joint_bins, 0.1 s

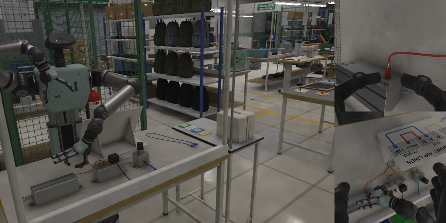R joints 138 47 -83 140 -60 48 118, 288 -64 420, 0 35 -94, 0 94 35, 126, tips 0 -75 145, 23 74 147, 0 74 147, -23 74 147. L joints 88 22 -107 91 -40 14 80, 522 -80 87, -7 -58 -81, -15 81 -56, 27, tips 0 24 129, 23 -104 128, 0 -20 131, -23 -103 128. Torso joints 738. Base. Camera 1862 -260 754, -84 47 -29, 49 87 -2

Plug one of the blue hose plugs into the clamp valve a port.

127 128 128 129 129 126 128 255 128 128 128 128 128 128 128 128 128 128 128 128 130 142 126 140 126 124 125 55 128 127 128 128 128 128 128 128 128 128 128 128 131 128 128 128
